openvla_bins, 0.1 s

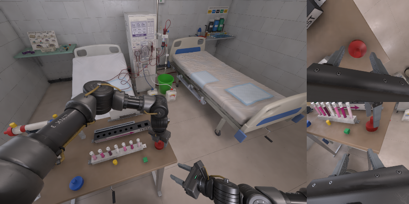R 110 325 558, -63 8 77, 64 -51 58, 54. L 36 230 693, 5 70 71, 84 35 -40, 70. Base. Camera 678, 0 -75 -66

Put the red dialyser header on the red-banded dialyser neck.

128 128 128 128 128 128 126 127 133 132 124 127 129 161 128 128 128
